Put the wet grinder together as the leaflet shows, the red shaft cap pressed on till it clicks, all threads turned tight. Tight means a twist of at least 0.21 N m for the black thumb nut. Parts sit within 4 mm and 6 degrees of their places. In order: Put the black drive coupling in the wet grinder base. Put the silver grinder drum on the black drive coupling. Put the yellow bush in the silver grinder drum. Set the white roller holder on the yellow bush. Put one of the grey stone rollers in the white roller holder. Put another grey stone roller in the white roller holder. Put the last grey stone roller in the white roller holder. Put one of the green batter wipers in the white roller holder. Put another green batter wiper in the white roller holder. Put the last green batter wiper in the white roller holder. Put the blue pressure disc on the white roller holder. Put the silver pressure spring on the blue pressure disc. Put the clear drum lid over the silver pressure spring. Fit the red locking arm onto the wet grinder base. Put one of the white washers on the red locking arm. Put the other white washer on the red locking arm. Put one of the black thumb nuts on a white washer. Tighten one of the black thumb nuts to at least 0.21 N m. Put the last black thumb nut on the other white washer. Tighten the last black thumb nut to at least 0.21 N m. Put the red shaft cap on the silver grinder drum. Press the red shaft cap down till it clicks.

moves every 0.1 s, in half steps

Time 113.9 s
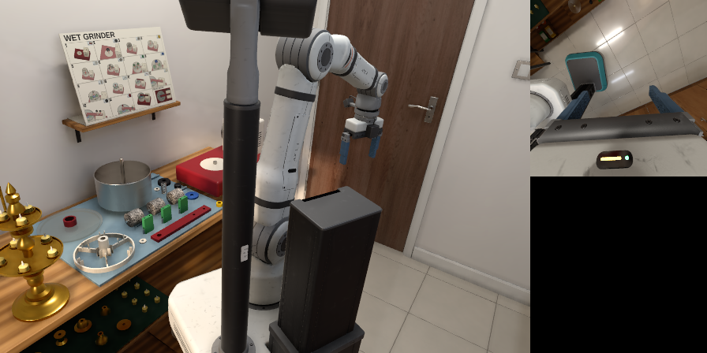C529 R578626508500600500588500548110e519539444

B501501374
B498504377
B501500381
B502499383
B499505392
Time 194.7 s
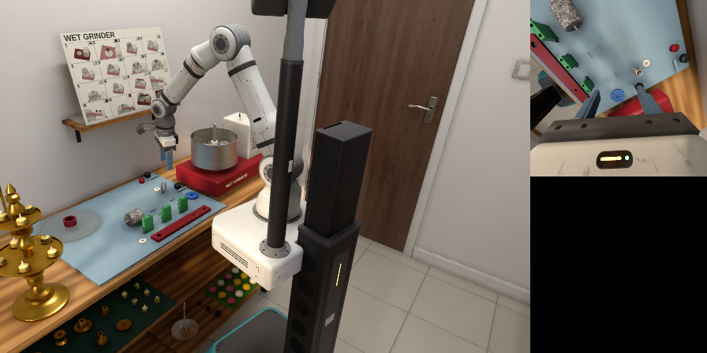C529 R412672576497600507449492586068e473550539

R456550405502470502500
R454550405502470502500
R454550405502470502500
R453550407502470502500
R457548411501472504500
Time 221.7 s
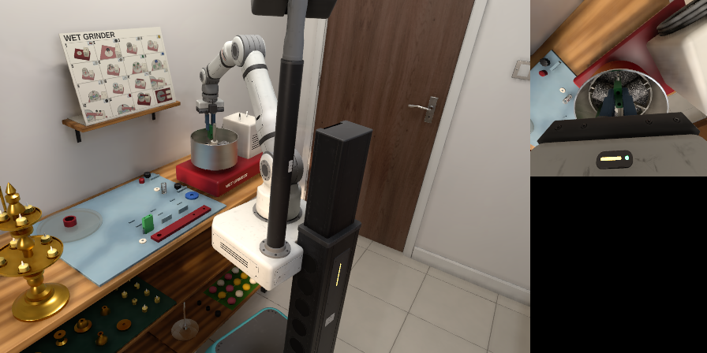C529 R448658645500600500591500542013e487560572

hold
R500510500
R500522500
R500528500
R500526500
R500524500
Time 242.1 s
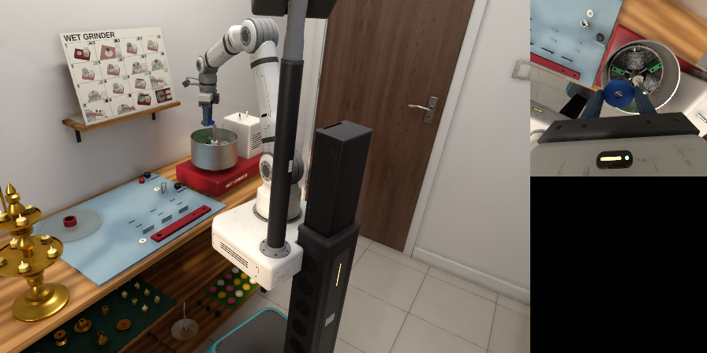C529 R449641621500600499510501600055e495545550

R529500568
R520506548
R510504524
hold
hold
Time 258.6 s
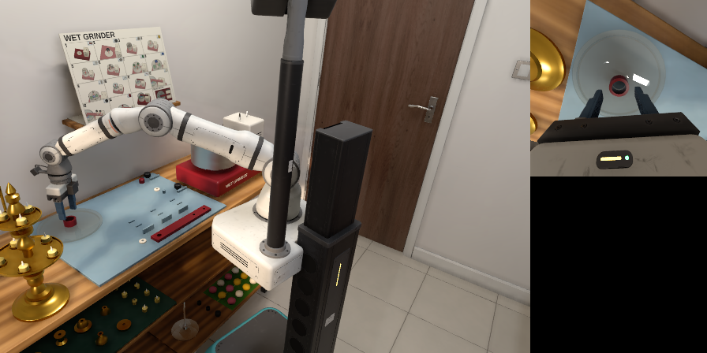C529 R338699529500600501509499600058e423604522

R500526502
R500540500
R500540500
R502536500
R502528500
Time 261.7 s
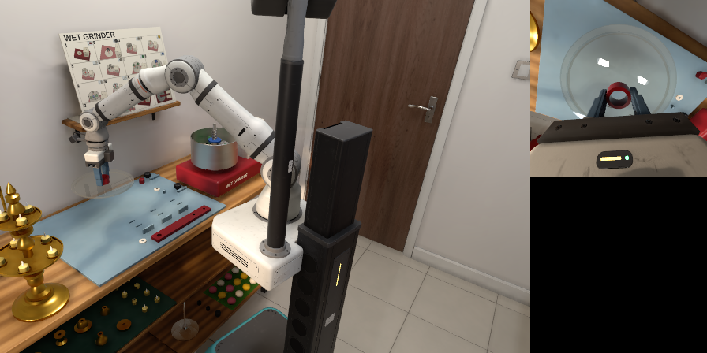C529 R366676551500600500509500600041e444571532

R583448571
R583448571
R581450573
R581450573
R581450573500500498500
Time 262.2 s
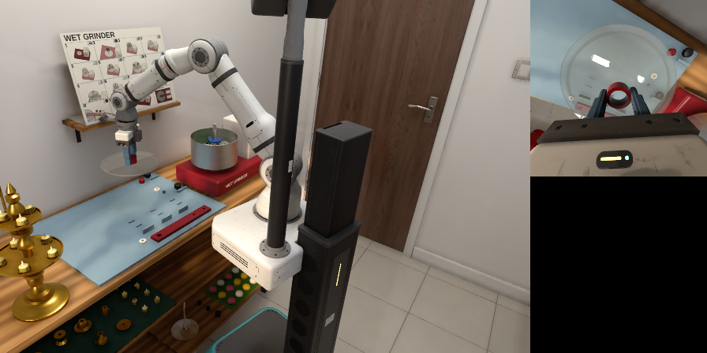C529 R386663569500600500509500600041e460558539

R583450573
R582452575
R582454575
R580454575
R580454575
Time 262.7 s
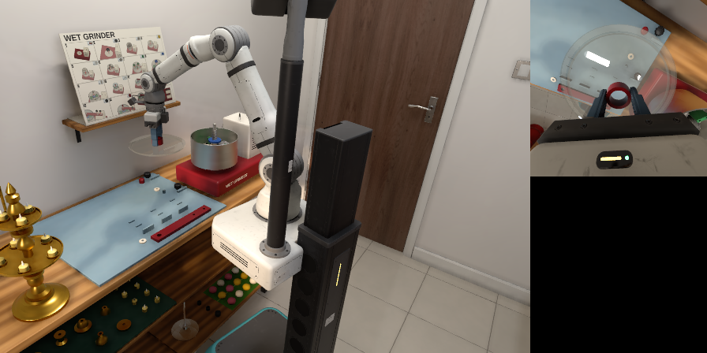C529 R406652588500600500509500600041e475550543

R582456575
R584460576
R584462576
R584466576
R586470578
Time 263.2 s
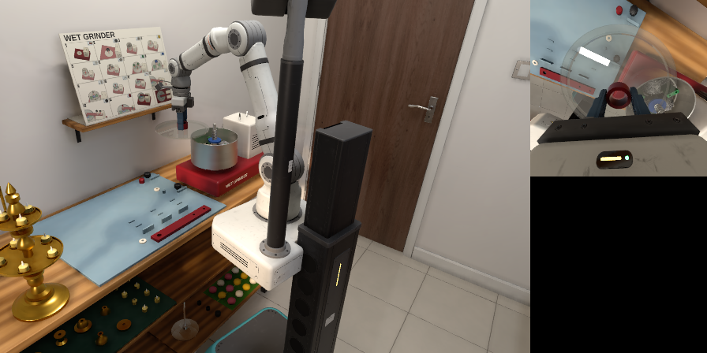C529 R427642607500600500509500600041e487547546

R588476578
R588482578
R582488575
R576494568
R559500555500500500500
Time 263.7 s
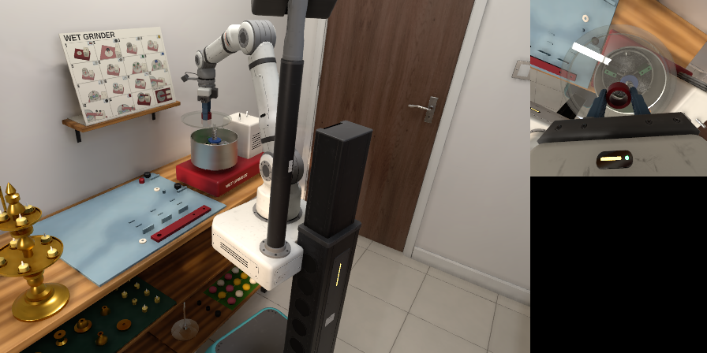C529 R448638626500600500509500600041e494547553

R542502538
R521500520
hold
hold
R500498498
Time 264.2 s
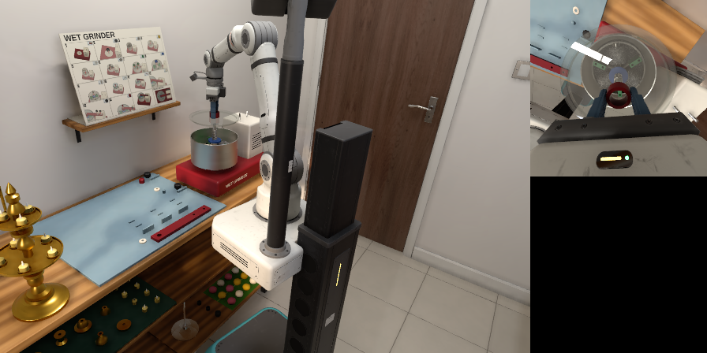C529 R454638632500600500509500600041e496548555

hold
hold
R500510500
R500520500
R500524500
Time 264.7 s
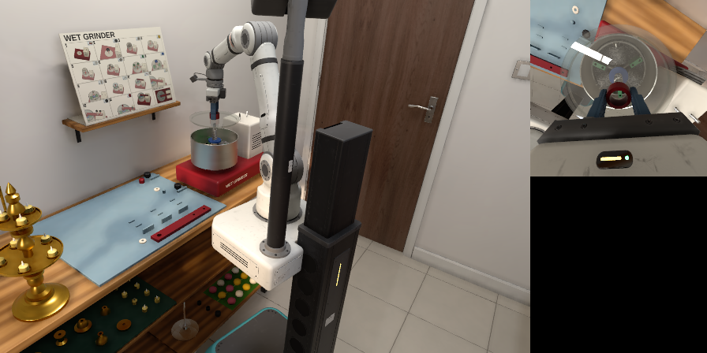C529 R454640632500600500509500600041e495548556

R500522500
R500522500
R500528500
R500540500
R500552498
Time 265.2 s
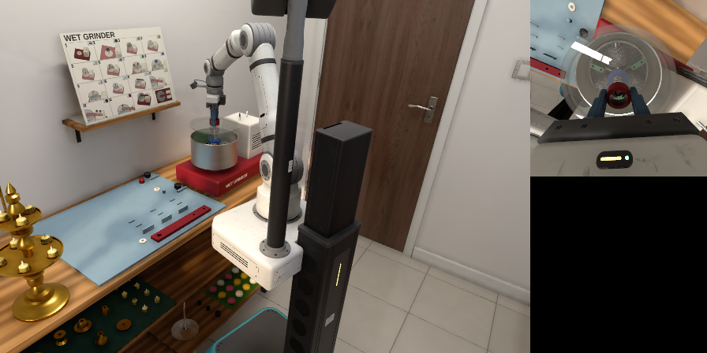C529 R454648632500600500509500600041e494549558

R500552500
R502544500
R502530500
R502520498
R500510498
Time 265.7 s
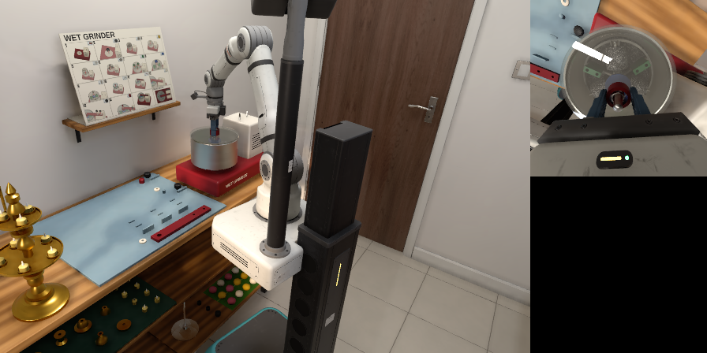C529 R454658632500600500509500600041e492552562

hold
hold
hold
R500500500500500500510
R500500500500500500509
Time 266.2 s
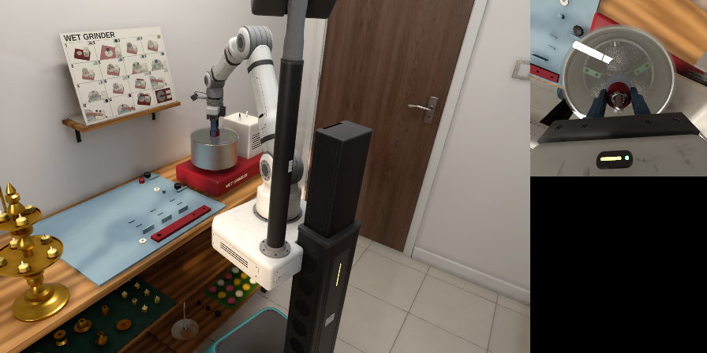C529 R454659631500600500509500600046e492552562

hold
hold
hold
R500498500
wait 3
R500474500
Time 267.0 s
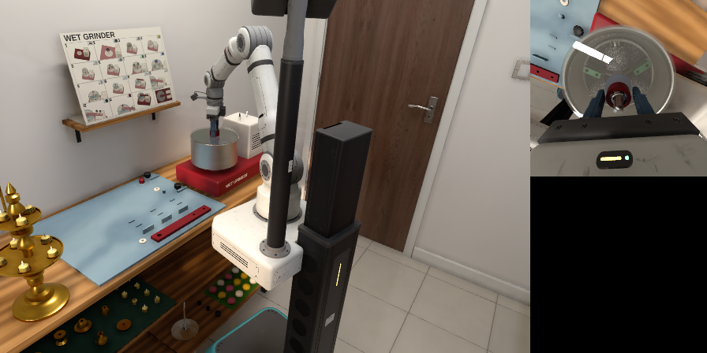C529 R454658632500600500509500600050e492552562

R500446498
R498422487500496500500
R495422471500492502500
R489440447500484502500
R485468424499478504500
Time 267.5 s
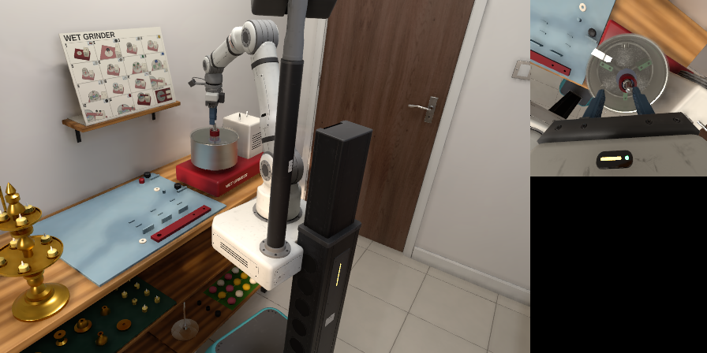C529 R453642624499600500501500600050e496546553

R478502405499470504500
R476530394499466506500
R476552394499466506500
R477562399497468506500
R478568403497468506500
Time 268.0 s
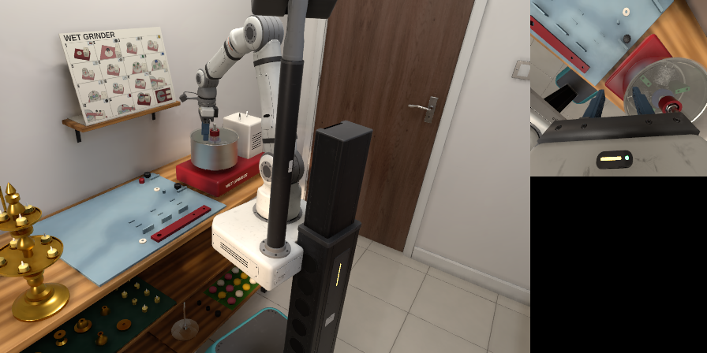C529 R447652599495600498474500596050e498542540

R478572405497468506500
R480574405497468506500
R480574407497468506500
R480576407497468506500
R479578409497470504500
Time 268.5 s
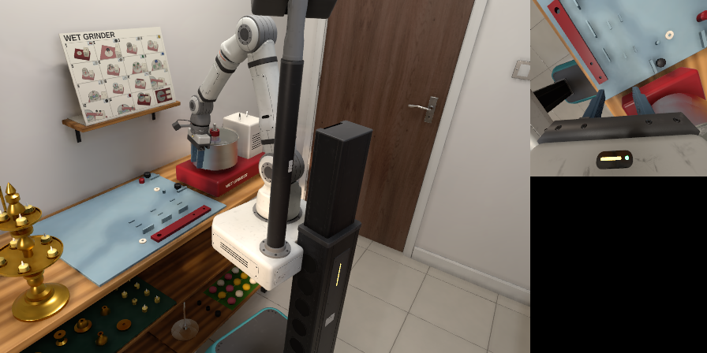C529 R442671575491599494448500585050e493542538

R481580409497470504500
R481580409495470505500
R483580410495468505500
R483580412495470505500
R482578418497472504500
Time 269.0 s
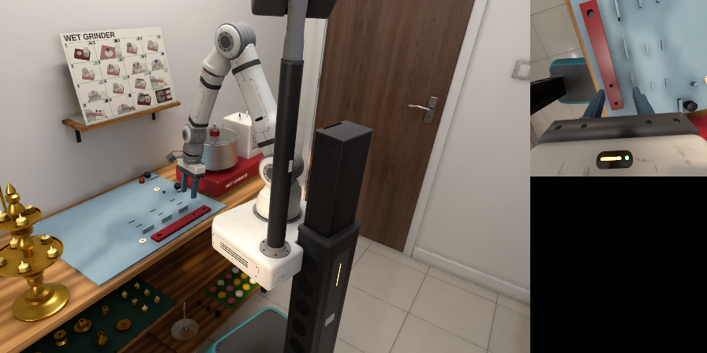C529 R438692553490599489427501569050e478548539

R485570424497474504500
R488556441497478504500
R493540458496486501500
R496520479498492502500
hold
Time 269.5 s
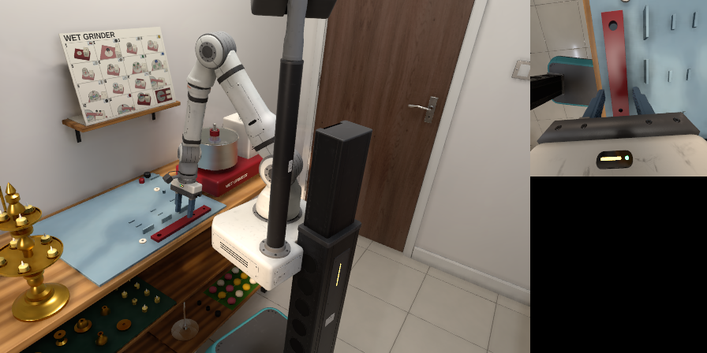C529 R435703541491599486418500558050e464555539

hold
hold
hold
hold
R498510498
R496522497
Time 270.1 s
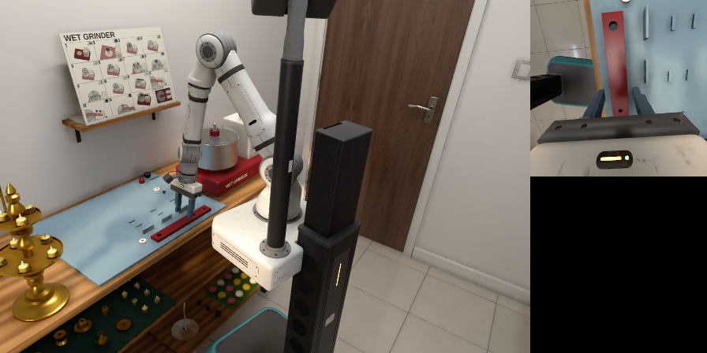C529 R435703541490599486418500558050e464556539

R497534495
R497536495
R499532496
R498524498
R498512498
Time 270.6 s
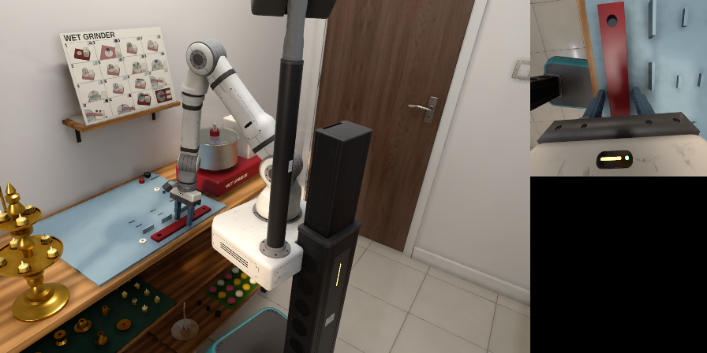C529 R435711540490599486418500558050e457562542

hold
hold
R500500500500502500460
R500500500500502500460
R500500500500500500460
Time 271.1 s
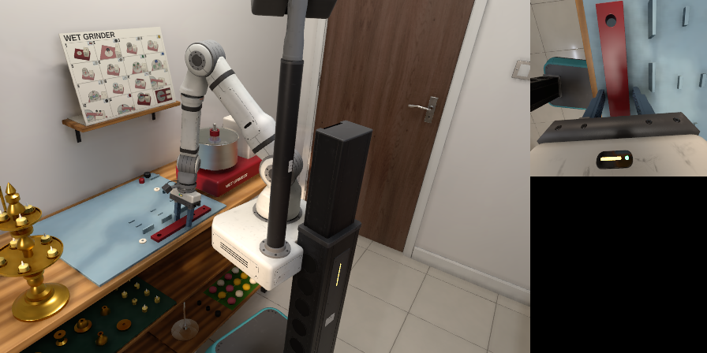C529 R434711540490599486419500559049e456562542

R500500500500498500460
R500500500500500500461
hold
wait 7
R500502500
hold
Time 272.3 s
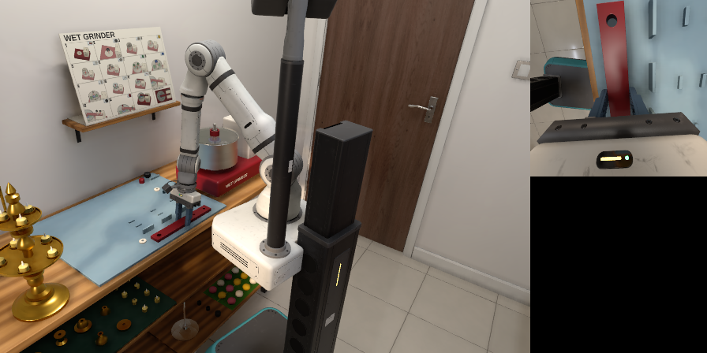C529 R434711540490599486419500558037e456562542

hold
R500476502
R501446504
R509414518
R519400532500502500500
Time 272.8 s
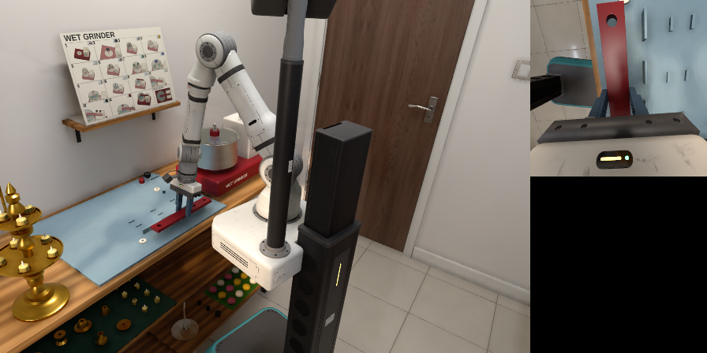C529 R435700542490598486419500558037e465555539

R528398549500504498500
R534404561500506498500
R539410568500506498500
R540414572500506498500
R542418576502504498500
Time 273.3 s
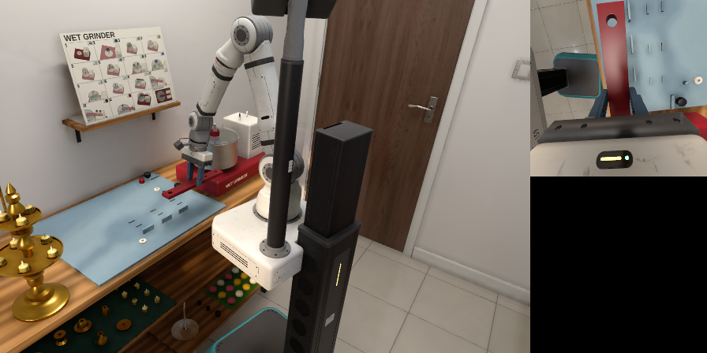C529 R444676558490599486422501562037e490542535

R541420580502504498500
R541424582500504500500
R538428586500504500500
R537434590
R534438595502502498500
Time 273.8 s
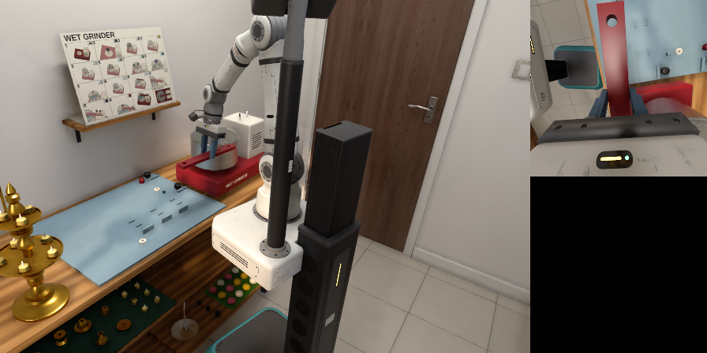C529 R454658579490599487424501565037e503539532

R534444599
R531450603500500500500
R528456606
R526462610500498500500
R524466610500496500500
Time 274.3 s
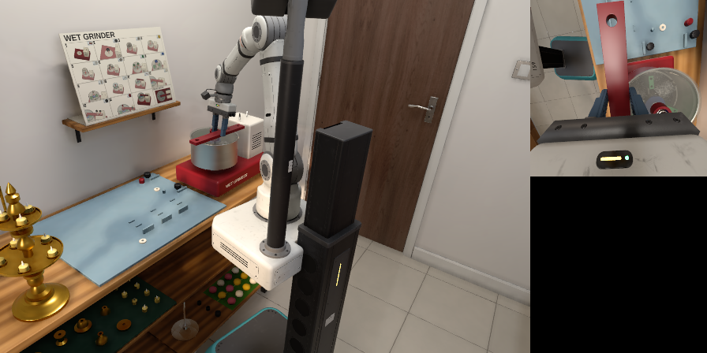C529 R461646606490599487423501564037e504541541

R523468612500496500500
R523470612500496500500
R523472612500496500500
R521478611500494500500
R521484613
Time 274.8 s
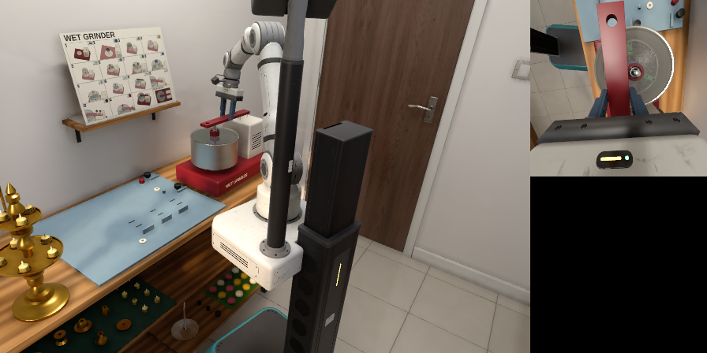C529 R467640634491599486421501561037e502548558

R520492609500496502500
R517500598500496502500
R515504576
R509506552502498500500
R505504527502498500500
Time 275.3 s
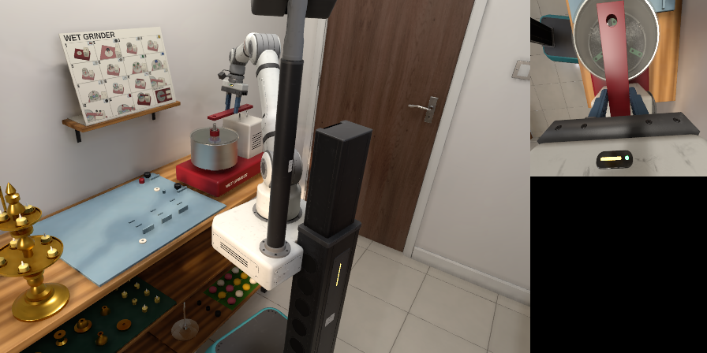C529 R470640654490598485419501559037e501559575

hold
hold
hold
hold
hold
R500510500
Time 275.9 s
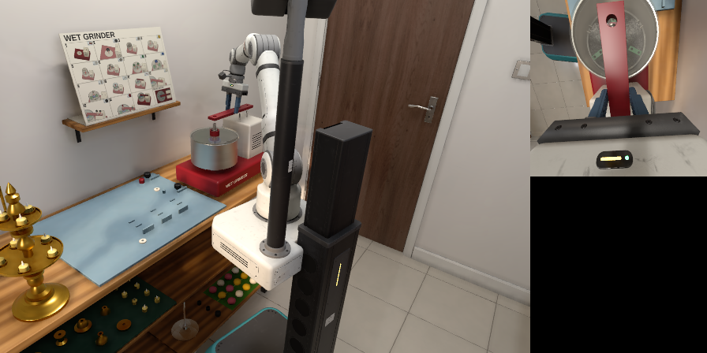C529 R470640655490598486419500559037e501559576

R500520498498500500500
R498526498
R498522500
R500520500
R500522500
